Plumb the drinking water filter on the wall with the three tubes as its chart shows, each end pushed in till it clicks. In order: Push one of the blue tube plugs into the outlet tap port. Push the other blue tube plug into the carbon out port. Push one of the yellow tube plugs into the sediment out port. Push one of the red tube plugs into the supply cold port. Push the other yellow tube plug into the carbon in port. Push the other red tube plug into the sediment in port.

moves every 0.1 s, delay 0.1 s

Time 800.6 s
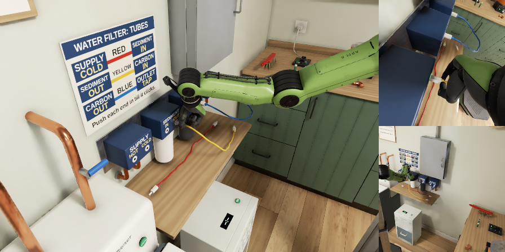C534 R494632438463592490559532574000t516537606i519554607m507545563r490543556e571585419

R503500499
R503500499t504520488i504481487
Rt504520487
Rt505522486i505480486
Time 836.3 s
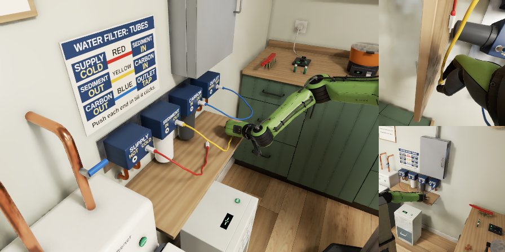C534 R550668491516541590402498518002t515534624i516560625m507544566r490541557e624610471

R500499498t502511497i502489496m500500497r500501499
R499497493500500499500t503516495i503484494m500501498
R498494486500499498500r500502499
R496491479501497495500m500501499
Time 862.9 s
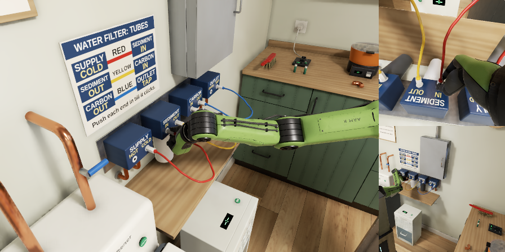C534 R484628426446515583496598480001t517536623i516558626m507545562r490544556e573616408

R490500507499499501500
R489500508499499502500t503535481
R488500509
hold
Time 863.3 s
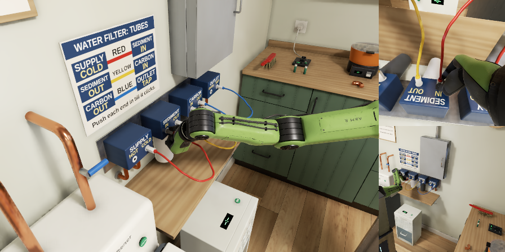C534 R483628427446516583495597478000t520537623i516559626m507545562r490544556e573615407

R493501506
R498502504502499500500
R502502501503499499500
R505502499
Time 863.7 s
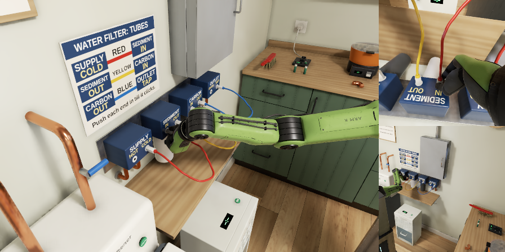C534 R483628427445515582496598479000t520537623i516560626m507545562r490544556e573616408

R505502499501500499500
hold
hold
hold
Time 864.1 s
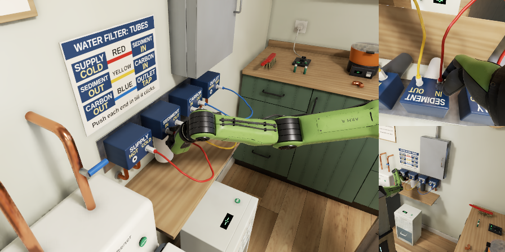C534 R483628427445514582496598481000t519537623i516559626m507545562r490544556e574616409

R501499500500500500500
hold
hold
hold
R501499500
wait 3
R501500500t502525489i506470486
R502501499t500508497i501491497
R503501498t500499500i500501500
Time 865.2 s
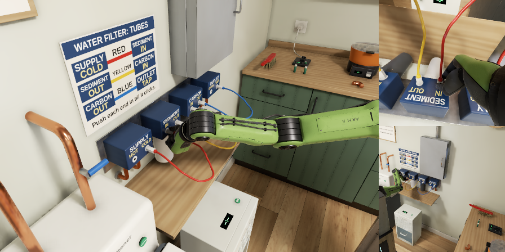C534 R483628427445514582496598481001t519536623i515560626m507545562r490544556e574616409

Rt500498500i500502500
Rt501498500i500503500
Rt500497500i499505500m500500501
Rt498489500i499509499m500500502r500498504
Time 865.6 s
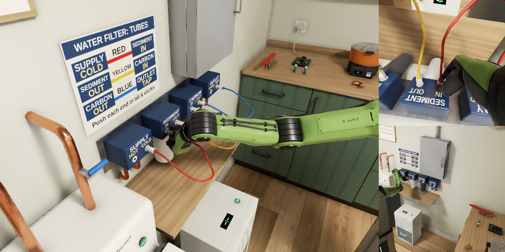C534 R484628426445514583496598481006t519533623i515564626m507545563r490544556e574617409

Rt497491501m500499507r500499505
Ri500504500m500499504r500499505
R501500500m499499508r500499505
Rt499500500m499499504r500499505
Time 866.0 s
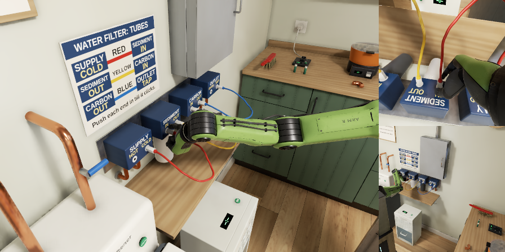C534 R484629426445514583496598481018t516524624i515571626m507544568r490542561e574617409

Rt499500500m500499504r500499504
Ri500499499m500500502
R500499499r500499501
R500498496499500500500m500501502
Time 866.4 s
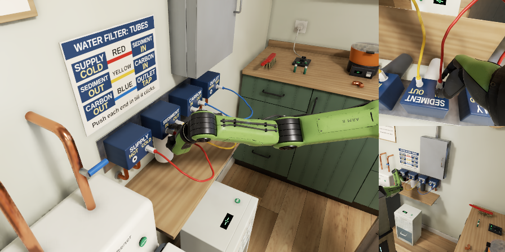C534 R484629426445514583496598481018t515524624i515570625m506543573r490541566e574617409

R498496487498498500500
R497491479497496501500
R498478476496496501500
R501466478495498503500
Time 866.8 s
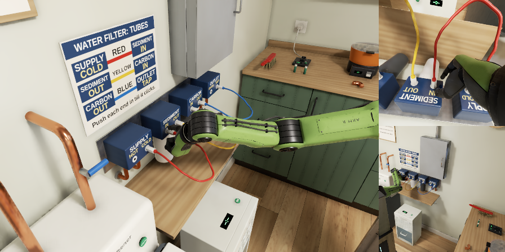C534 R483624419442517580496597477018t515524624i515570625m506544574r490540566e572616405

R509460481493503507500
R515463484491509513500
R517474487489514518500
R516485488487516521500
